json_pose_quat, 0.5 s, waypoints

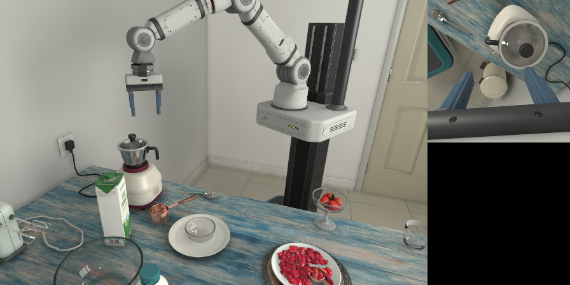R 711 -83 319, 1 -1 -100, 94 -34 1, 70. Camera 1085 751 586, -57 -72 -39, -79 62 1
{"arm": {"position": [0.711, -0.083, 0.319], "rotation": [0.007, 0.819, 0.573, 0.003], "gripper": 0.070}}

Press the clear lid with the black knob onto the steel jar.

{"arm": {"position": [0.696, -0.081, 0.325], "rotation": [0.006, 0.819, 0.573, 0.001]}}
